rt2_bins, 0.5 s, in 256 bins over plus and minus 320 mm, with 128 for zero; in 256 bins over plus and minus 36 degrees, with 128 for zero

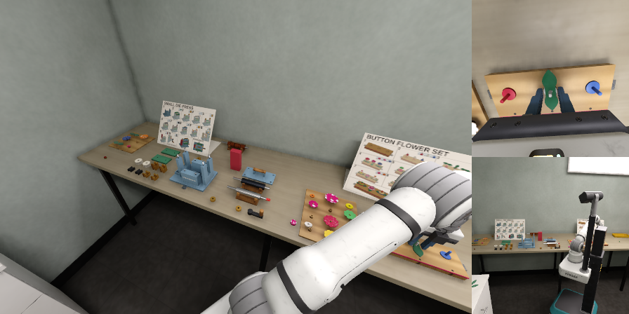R -75 -647 38, 0 0 -100, -83 -56 0, 30. Base. Head -32 36. Camera -3 103 688, 68 -43 -59, -54 -84 0

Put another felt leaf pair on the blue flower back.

0 155 135 151 128 127 156 182 128 128 128 128 128
